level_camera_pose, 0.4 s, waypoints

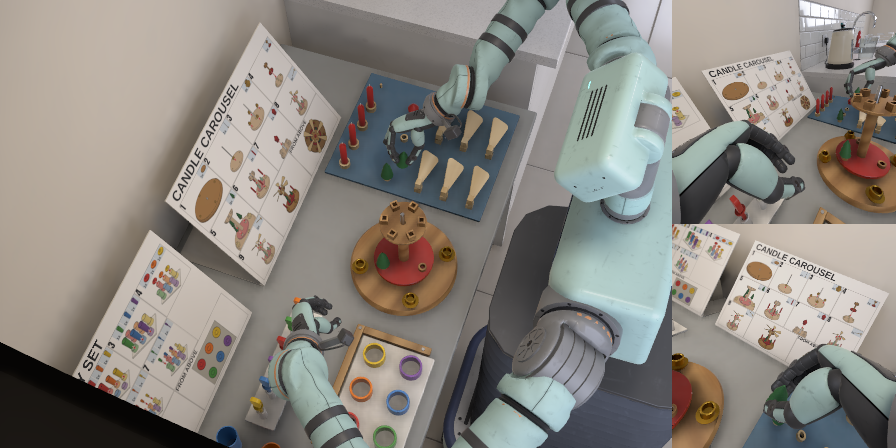R 12 1513 921, -14 91 -40, -94 0 33, 12, tips 13 26 104, 18 48 105, 3 52 106. L -121 1463 582, 50 79 36, 59 -1 -81, 16, tips 13 -25 105, 18 -54 105, 3 -53 105. Base. Camera 2453, -7 89 46, 100 8 0
R503878480486591460406500533012t500500500i500500500m500500500 L470866395550579536559499419016t500500500i500500500m500500500 B500500500

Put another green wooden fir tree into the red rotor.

R503881454503590456400500493001t501512496i500495498m501494498 L470866396550579536559499419017i500501500 B500500501
